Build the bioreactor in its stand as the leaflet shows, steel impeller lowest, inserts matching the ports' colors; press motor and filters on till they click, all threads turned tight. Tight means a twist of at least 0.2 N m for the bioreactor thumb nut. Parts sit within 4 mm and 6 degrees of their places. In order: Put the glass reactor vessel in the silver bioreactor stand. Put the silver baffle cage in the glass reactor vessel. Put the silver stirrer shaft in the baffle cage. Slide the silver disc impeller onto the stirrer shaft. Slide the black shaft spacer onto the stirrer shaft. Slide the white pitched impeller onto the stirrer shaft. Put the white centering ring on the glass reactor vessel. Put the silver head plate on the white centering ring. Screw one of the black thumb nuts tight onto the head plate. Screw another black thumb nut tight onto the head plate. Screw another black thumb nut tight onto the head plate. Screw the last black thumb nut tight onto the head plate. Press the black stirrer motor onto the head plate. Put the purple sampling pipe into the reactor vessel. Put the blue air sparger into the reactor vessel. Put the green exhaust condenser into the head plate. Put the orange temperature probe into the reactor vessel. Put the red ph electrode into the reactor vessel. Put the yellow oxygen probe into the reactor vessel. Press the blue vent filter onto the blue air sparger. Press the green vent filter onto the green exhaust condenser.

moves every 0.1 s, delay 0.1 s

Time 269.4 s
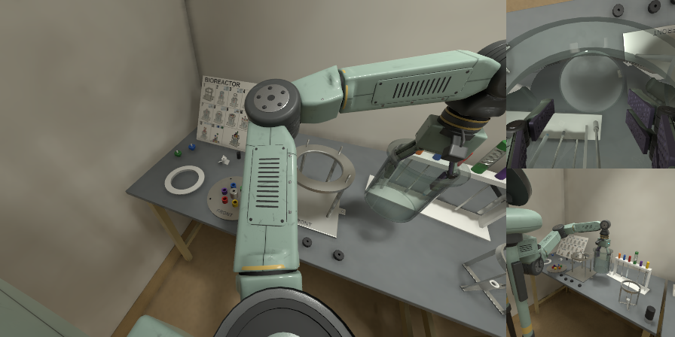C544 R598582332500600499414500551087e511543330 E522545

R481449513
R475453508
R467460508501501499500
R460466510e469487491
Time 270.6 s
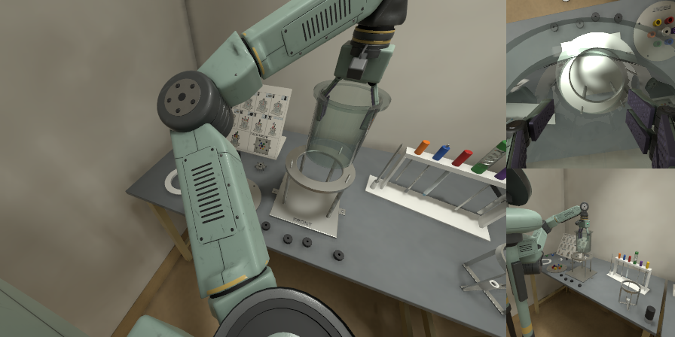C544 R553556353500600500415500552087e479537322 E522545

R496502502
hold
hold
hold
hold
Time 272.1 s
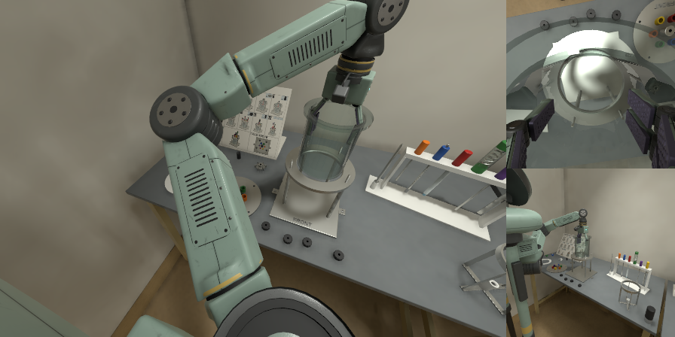C544 R551568353500600500415500552087e474543323 E522545

R500511499
R500517499e494506500
R499526500e490501496
R499533500e489501495
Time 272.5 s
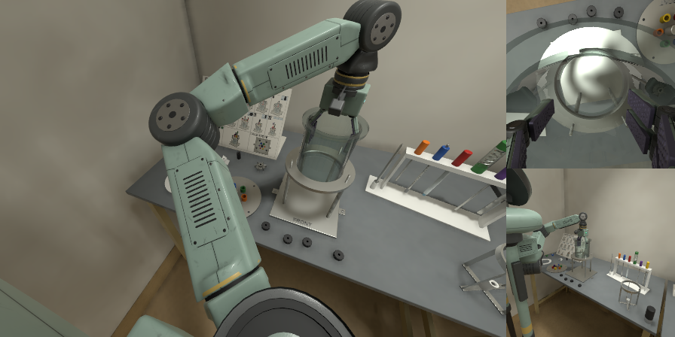C544 R551575353500600500415500552087e472546323 E522545

R499537499e491509499
R500539500e492516502
R500537500
R500535499
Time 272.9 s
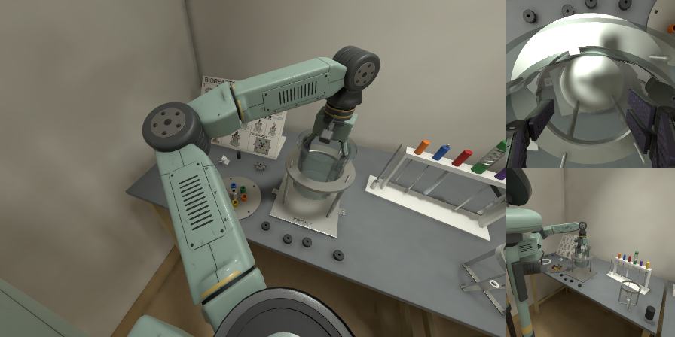C544 R551591353500600500415500552087e468550323 E522545

R500529499
R500522499
R500513500
R499507500
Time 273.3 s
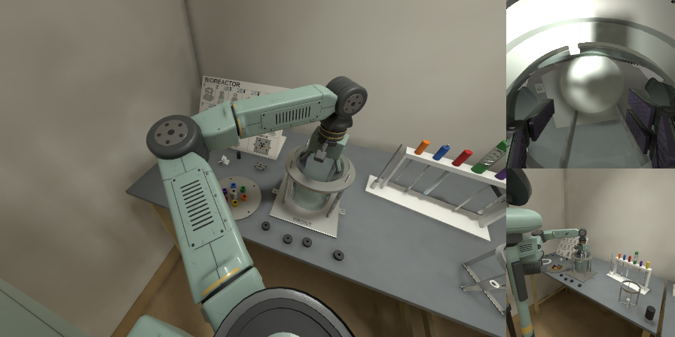C544 R551606353500600500415500552087e466556324 E522545

R500503500
R500502499
hold
hold
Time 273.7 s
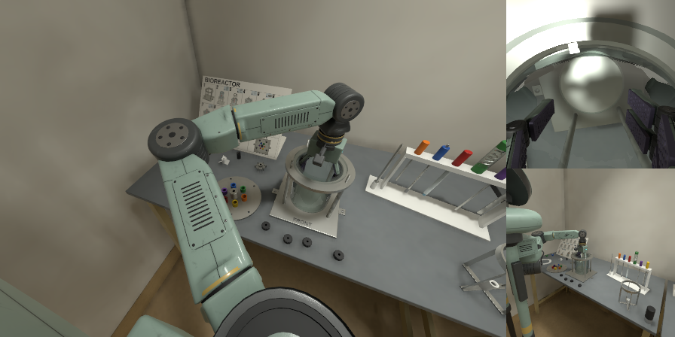C544 R551609353500600500415500552087e466558324 E522545

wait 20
R500499500500501500490
R500499500500501500490
R500500500500500500490
R500500500500499500480
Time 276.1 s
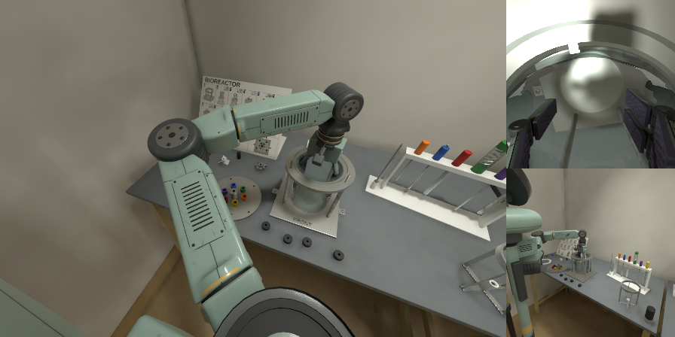C544 R551608353500600500415500553078e466558324 E522545

hold
hold
hold
hold
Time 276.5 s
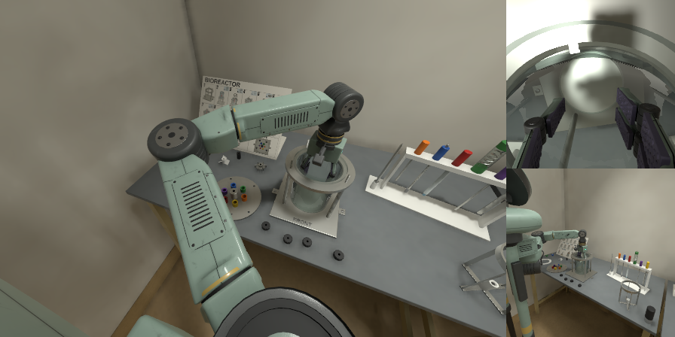C544 R551608353500600500415500552058e466558324 E522545

R500499500
R500494500
R500488500
R500476500
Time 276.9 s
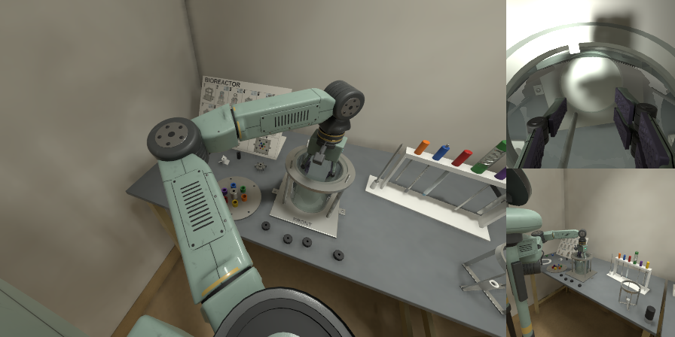C544 R551607353500600500415500552058e466558324 E522545

R500465500
R500458500
R500456500
R503464499500501500500
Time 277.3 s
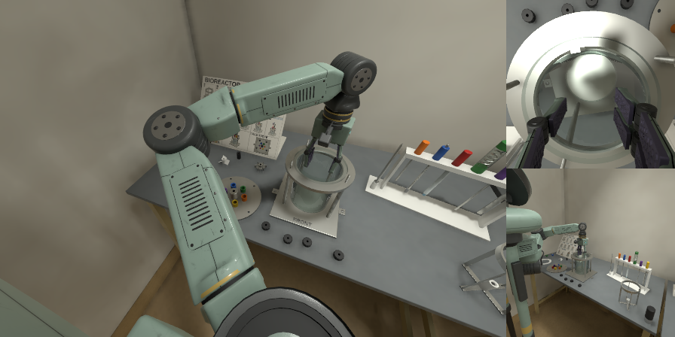C544 R551591353500600500415500552058e467551323 E522545

R509474497
R523483493500501501500
R536488489500501501500
R545495485500502500500
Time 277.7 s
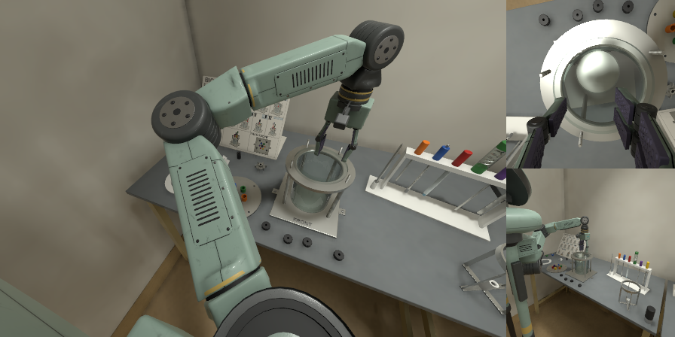C544 R558580351500600500415500553058e473545324 E522545

R549499484500502500500
R551502484500502500500e542493508
R553504482500502499500e544494506
R551505481501502499500
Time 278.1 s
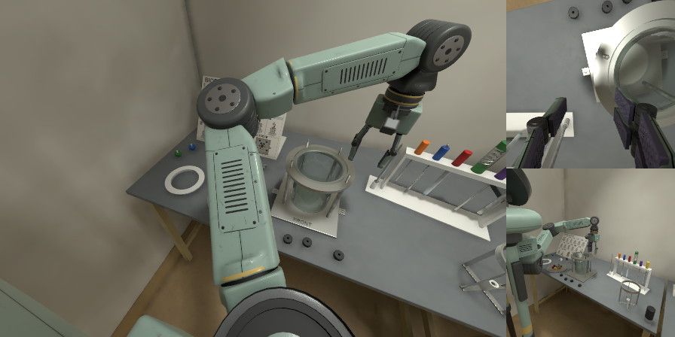C544 R579580344499600500417500556058e491541328 E522545

R549506480501503499500
R549506477
R548506475500502499500
R547505472500502500500
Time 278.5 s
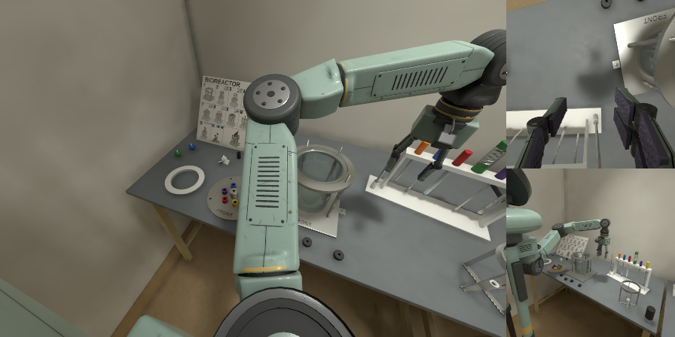C544 R601582335500600500419500558058e511540329 E522545

R545505469500502500500
R542506467500502499500
R541506464500503499500
R538506463
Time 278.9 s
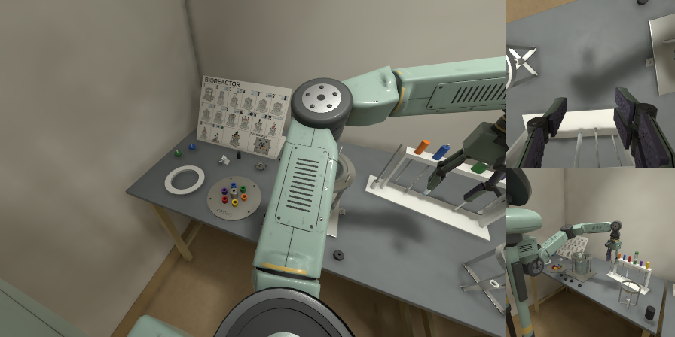C544 R620584321499600500421500561058e530541327 E522545

R537505461500502499500
R536506460500502499500
R535507459500502499500e536500481
R534509459500502499500
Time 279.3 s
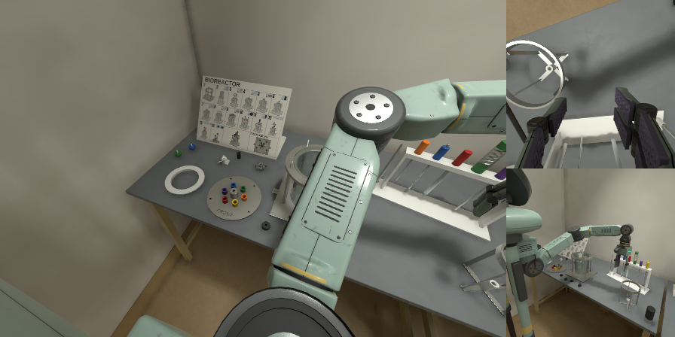C544 R637587304500600500423500564058e547542321 E522545

R532511461501502499500
R528516466500502500500
R523518474500502500500
R513517485
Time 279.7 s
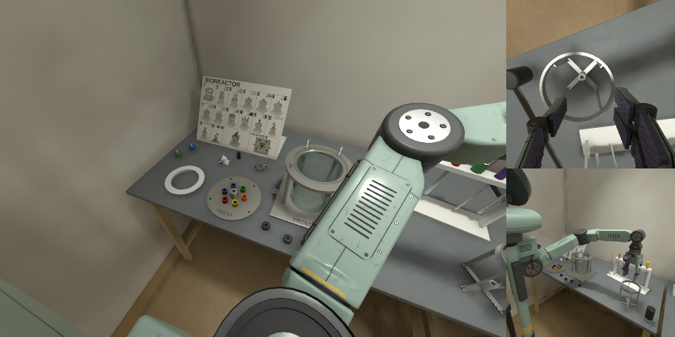C544 R650593288499600500425499566058e563544311 E522545

R505513494
R501507499
hold
hold
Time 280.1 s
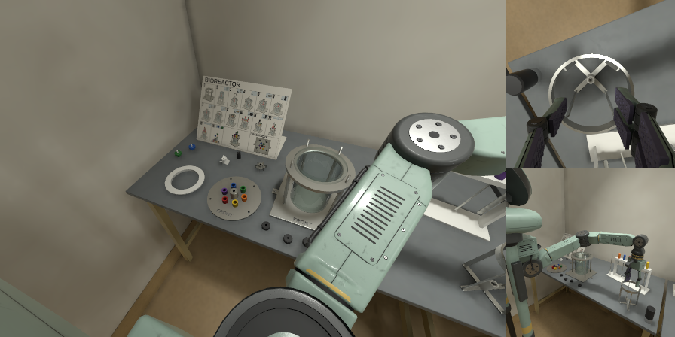C544 R652598286500600500425499566058e566547309 E522545

hold
R500504500
R500509500500500499500
R499517500
R499523500
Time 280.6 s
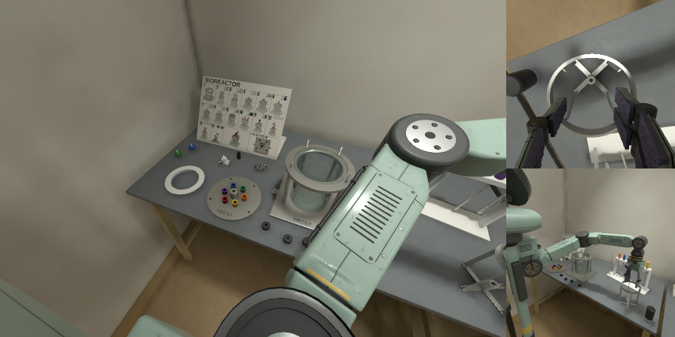C544 R652600285500600500425500566058e566548310 E522545

R500528501
R501529500
R500526500
R500520500
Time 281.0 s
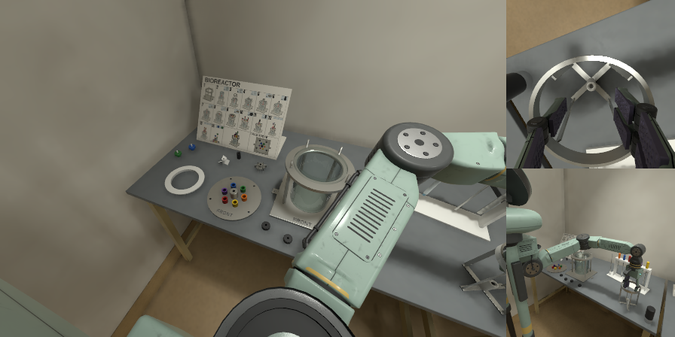C544 R652612285500600500425500566058e566553312 E522545

R500512500
R500507500499500500524
R500505500
R500503500
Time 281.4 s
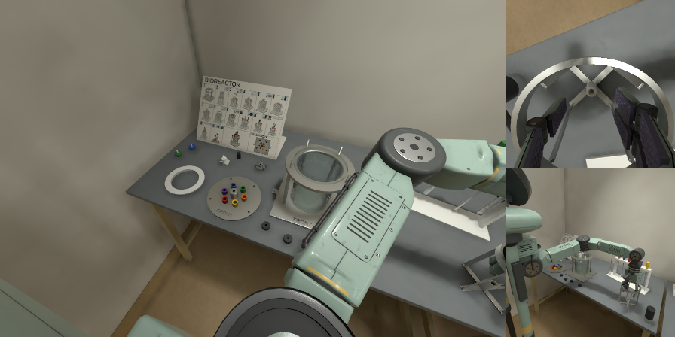C544 R652617286500600500425501566062e566556313 E522545

R500502500
hold
hold
hold
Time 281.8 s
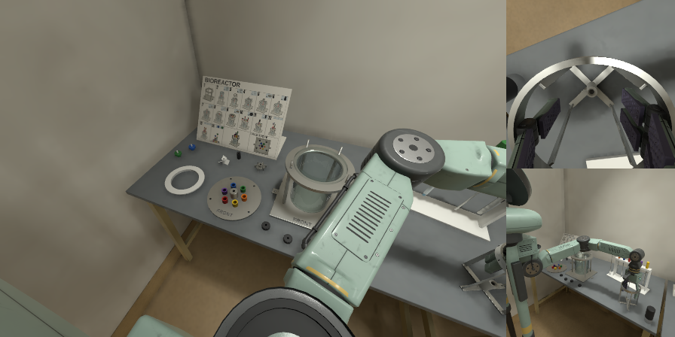C544 R652618286500600500425501566074e566557314 E522545

hold
hold
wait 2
R500494500
R499487500
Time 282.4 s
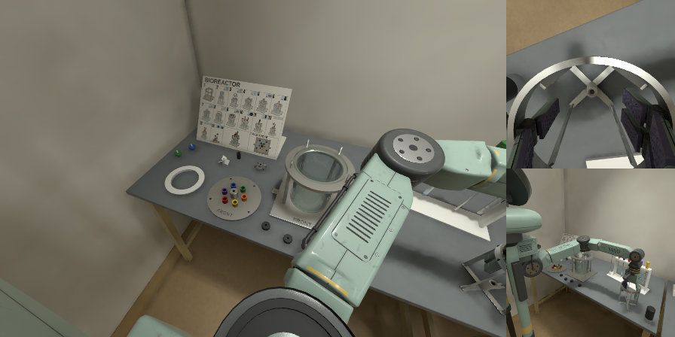C544 R652618286500600500425500566076e566557314 E522545

R499475500500497499500
R497466502500494500500
R493458505500492500500
R488457509500490500500
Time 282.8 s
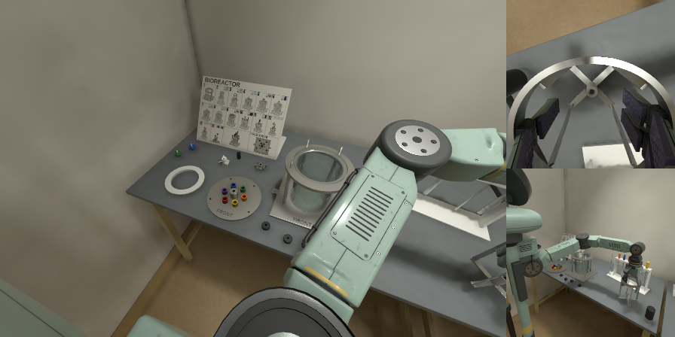C544 R651606286501600500421501562076e565552313 E522545

R481459513500490500500
R476463516500490500500
R472467519500490500500
R467470522500489501500e470490514
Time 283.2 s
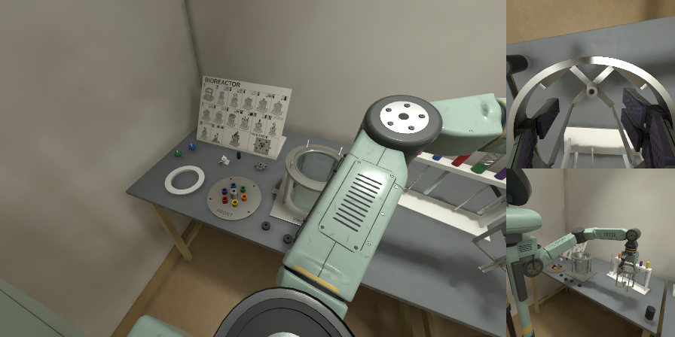C544 R642589292501600500413501549076e557543315 E522545

R463474526500489501500e466493516
R461478528500489500500e462491515
R458479529500488500500e459490513
R457481529500488501500
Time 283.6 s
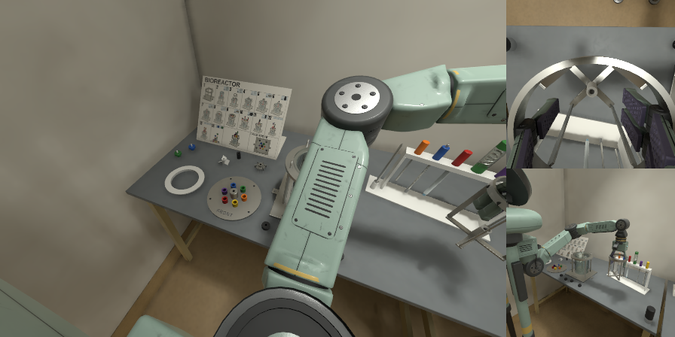C544 R626578303502600500406501533076e542538321 E522545

R458482529500489501500
R458482529500488501500
R457481529500488501500
R456481530499488501500
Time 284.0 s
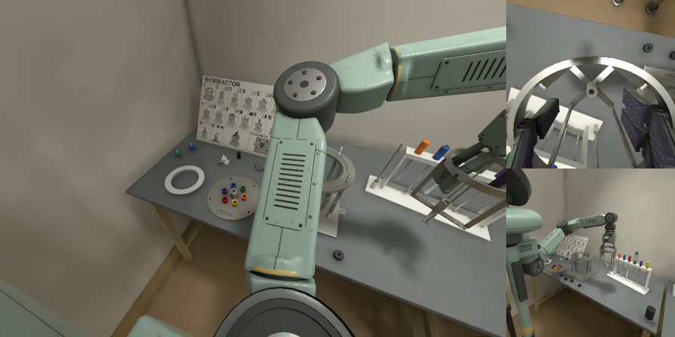C544 R608570316501600501401501516076e523535325 E522545

R458482529500489500500
R458483529500489500500
R459482528500488501500
R458482529500488501500
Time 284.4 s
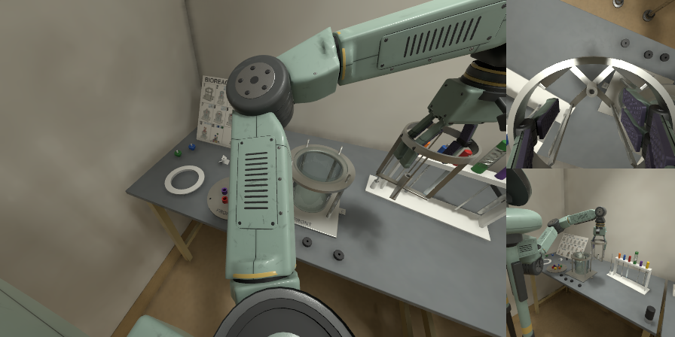C544 R591563326502600500400502501076e505533325 E522545

R459482528500489500500
R457483529500488500500e468494491
R456485529500488499500
R457489527501489498500
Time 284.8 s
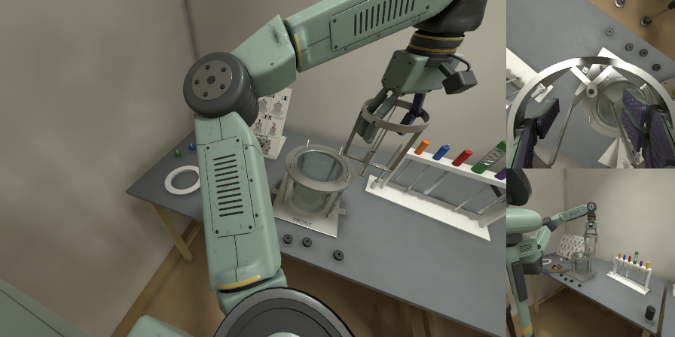C544 R570555340502600501402502480076e491531322 E522545

R461495526501490499500
R466502523500491501500
R475511519499492502500
R484518513499493503500
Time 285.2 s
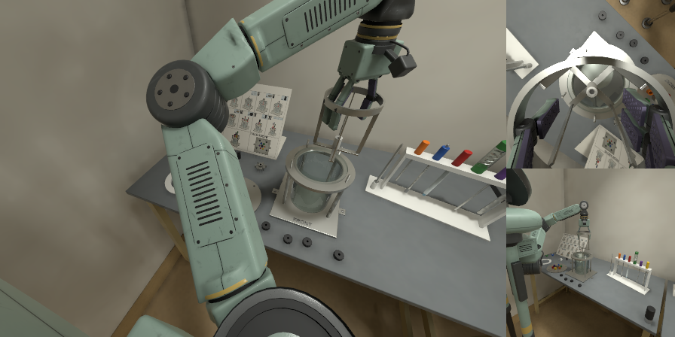C544 R554554351503600501406503466076e478533319 E522545

R492518507500495502500
R497513503500497501500
R499506500
R500502500
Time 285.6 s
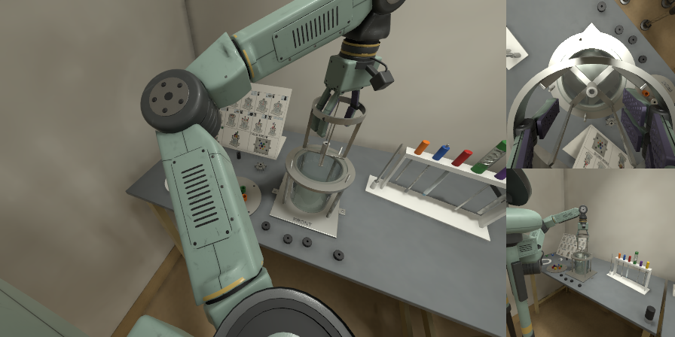C544 R551561354500600500408501460076e475536320 E522545

hold
hold
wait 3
R500504500500499500500
R500509500
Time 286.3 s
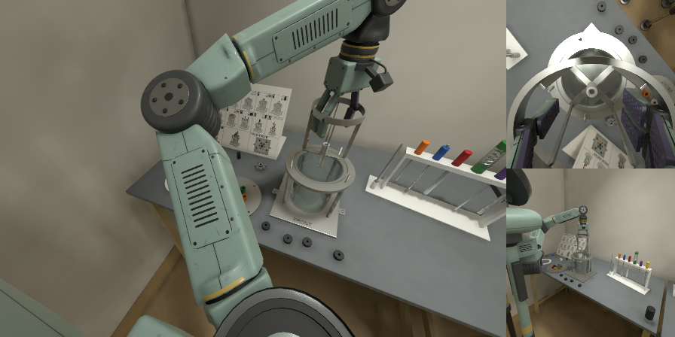C544 R551562354500600500408501460076e475536320 E522545

R500514500
R500516500
R500514500
R500512500
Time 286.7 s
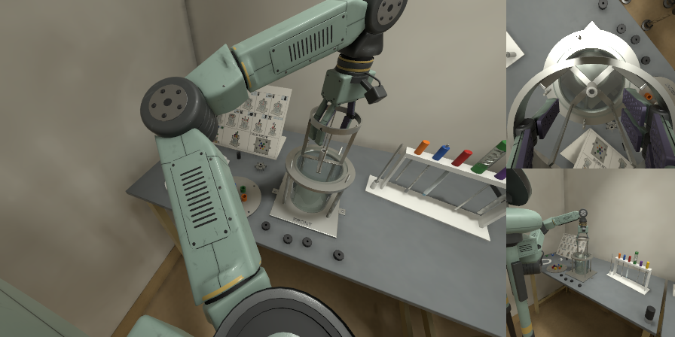C544 R551568354500600500409501459076e473539320 E522545

R500512500
R500516500
R500525500
R500535500e492513502
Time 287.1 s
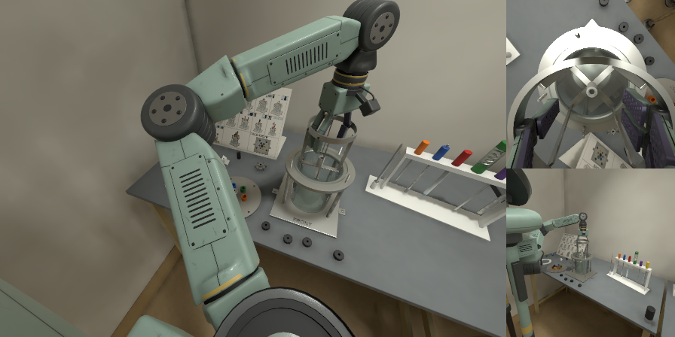C544 R551575354500600501409501459076e472542321 E522545

R500541500
R500543500
R500540500
R500536500
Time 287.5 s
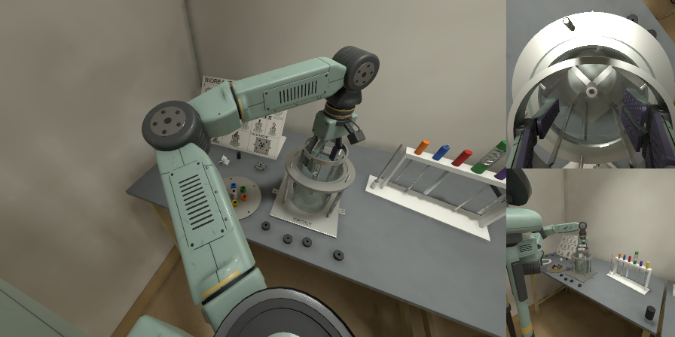C544 R551593354500600500409500459076e468549323 E522545

R500528499
R500520499
R499514500
R500512500
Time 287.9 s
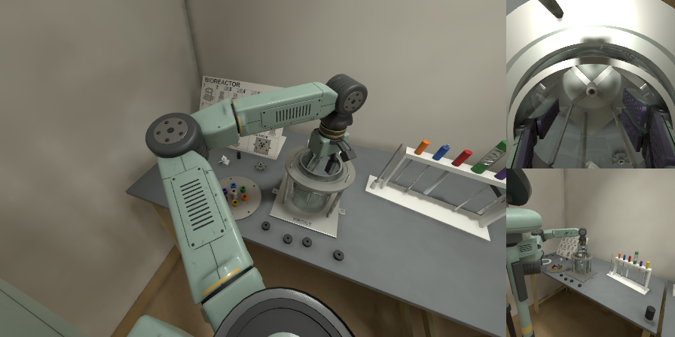C544 R551605354500600500409500459076e466555324 E522545

R500511500
R500510500
R500508500
R500505500
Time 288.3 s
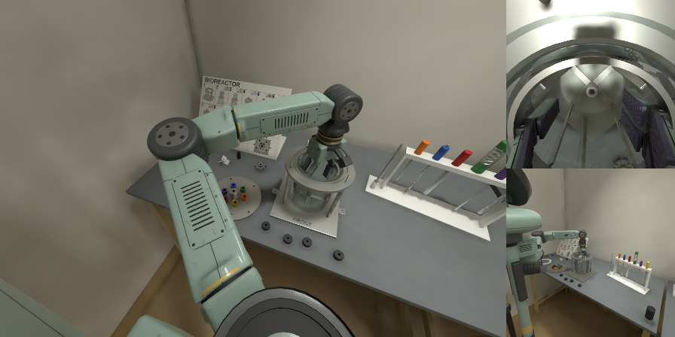C544 R551610354500600500409500459076e466558324 E522545

R500503500
hold
hold
hold
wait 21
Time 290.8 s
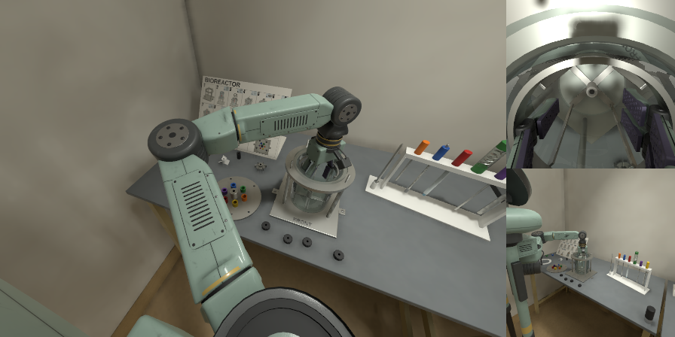C544 R551611354501600500409501459076e466559324 E522545

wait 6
R500500500500500500490
R500500500500500500490
R500501500500500500490
R500501500500500500489
hold
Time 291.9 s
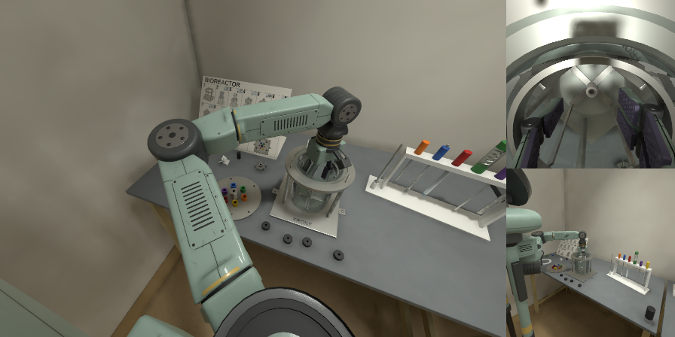C544 R551611354501600500409501459064e466559324 E522545

hold
R500499500
R500495500
R500488500
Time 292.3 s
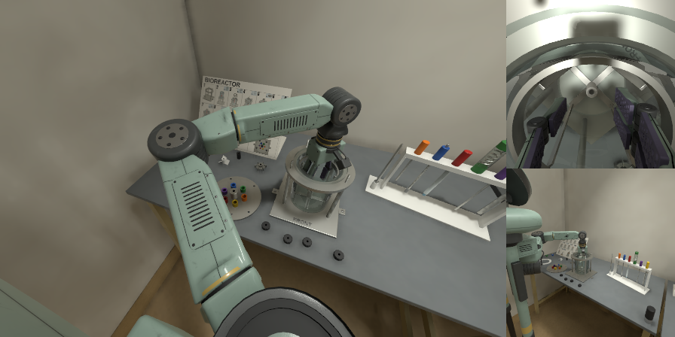C544 R551611354501600500409501459058e466559324 E522545

R500478500
R500468500
R500459500
R500454500
